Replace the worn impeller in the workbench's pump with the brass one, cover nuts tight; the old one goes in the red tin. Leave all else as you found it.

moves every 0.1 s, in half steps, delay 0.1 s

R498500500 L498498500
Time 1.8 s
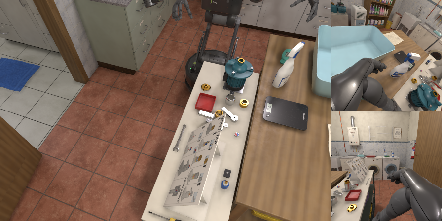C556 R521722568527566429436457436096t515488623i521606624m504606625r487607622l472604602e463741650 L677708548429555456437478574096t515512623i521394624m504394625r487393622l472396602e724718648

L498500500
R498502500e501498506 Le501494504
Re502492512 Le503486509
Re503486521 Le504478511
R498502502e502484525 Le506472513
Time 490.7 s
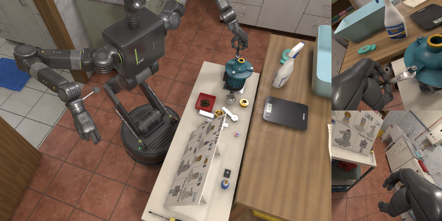C556 R412734376499599484555488417035t515522625i524572626m506572625r490540566l479539560e337686452 L600757532491598482403495522002t518466607i519444609m507455563r490457556l478458551e540662594

L507498493500508500500
L507498493500508500500
L503500492500506500500
L503498494
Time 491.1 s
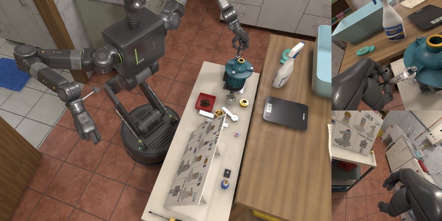C556 R412734376499599484555488417035t515522625i524572626m506572625r490540566l479539560e337686451 L601757531490598483404495526002t517466607i519444609m507455563r490457556l478458551e541661592

hold
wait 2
L500498498
L500498500
hold
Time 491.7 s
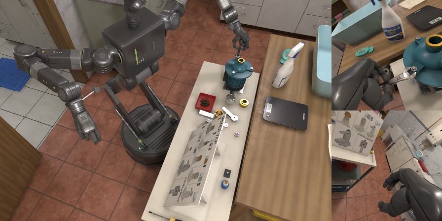C556 R412734376499599484555488417035t515522625i524572626m506572625r490540566l479539560e337686451 L601757531490598482404495527002t517466607i519444609m507455563r490457556l478458551e541661592

L502498500502500500500t501492495
hold
hold
hold
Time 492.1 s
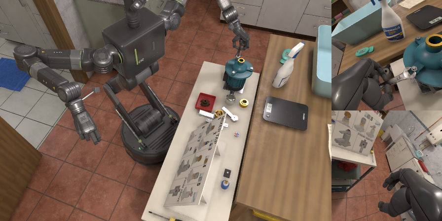C556 R411734376499599484555488417035t515522625i524572626m506572625r490540566l479539560e337686451 L601757531490598483404495527002t518466607i519444609m507455563r490457556l478458551e541661591

hold
L503500496
hold
hold
L502498498
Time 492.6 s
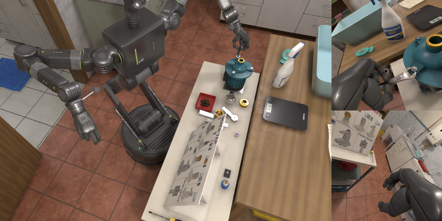C556 R412734376499599484555488417035t515522625i524572626m506572625r490540566l479539560e337686452 L601757531490598483404495527002t517466607i519443609m507455563r490457556l478458551e541661591

hold
hold
hold
L502498498500502500500e500488490
L505496497500506500500e503484484
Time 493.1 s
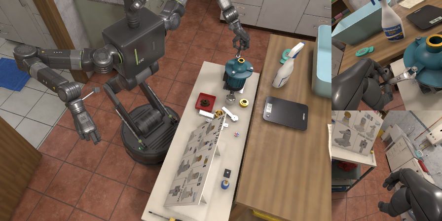C556 R411734376499599484555488417035t515522625i524572626m506572625r490540566l479539560e337686452 L601757531490598483404495527002t517466607i519443609m507455563r490457556l478458551e541661591

L509496495500510500500e504488486
L511496494500514500500e505498495
L509498493500512500500e503510507
L507498493500510500500e500518514
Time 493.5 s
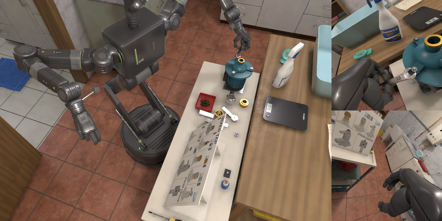C556 R412734376499599484555488417035t515522625i524572626m506572625r490540566l479539560e337686451 L603757531489598484406495534002t517466607i519443609m507455563r490457556l478458551e542659589

L505498495500506500500e500516514
L503498494500504500500
hold
hold
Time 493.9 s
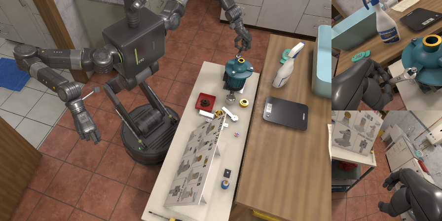C556 R412734376499599484555487417035t515522625i524572626m506572625r490540566l479539560e337686452 L603757530488598484408495538002t517466606i519443609m507455563r490457556l478458551e543662591

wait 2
L501498496500502500500
L501498494500504500500
L502500490
L502500490500502500500
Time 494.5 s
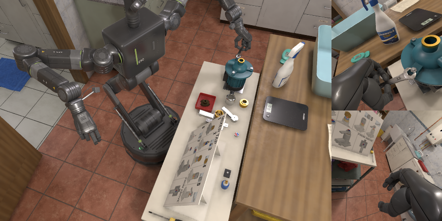C556 R412734376499599484555488417035t515522625i524572626m506572625r490540566l479539560e337686451 L603757530488598484408495539002t518466606i519443609m507455563r490457556l478458551e543662591

L500500490
L498500489
L498500489
L499500492
